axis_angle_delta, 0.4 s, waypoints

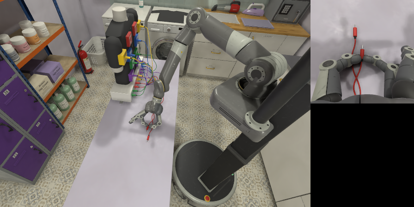R 353 389 11, -29 55 -78, 77 62 15, 4, tips 0 -15 158, 30 112 167, 0 12 161, -30 114 166. Base. Camera -99 689 887, 51 -39 -76, -58 -81 3

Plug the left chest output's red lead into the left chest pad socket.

position: 0.0 -4.9 4.6; rotation: 0.39 0.11 -0.91 5.5; gripper: 0.0; thumb: 0.0 1.5 -0.9; index: 0.0 -1.3 0.8; middle: 0.0 -2.4 -1.6; ring: 0.0 -1.4 0.9
base: 0.0 0.0 0.0
